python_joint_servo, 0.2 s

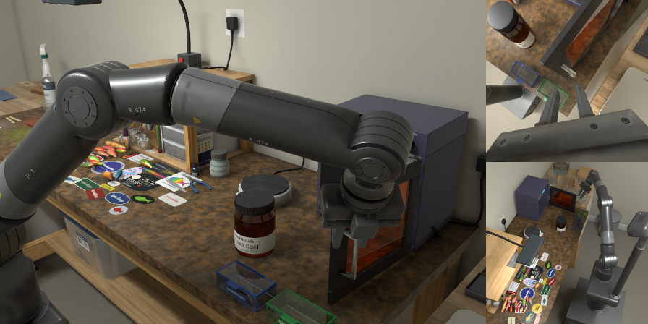R joints 62 42 -3 59 28 91 -113, 435 -559 1058, 33 34 -88, 72 -70 -1, 30. Camera -133 -906 1462, 64 66 -38, 71 -70 -2
arm.servo_j([1.086, 0.725, -0.056, 1.028, 0.495, 1.584, -1.971])
arm.gripper.move(0.030)

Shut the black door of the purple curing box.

arm.servo_j([1.074, 0.809, -0.043, 0.919, 0.485, 1.611, -1.982])
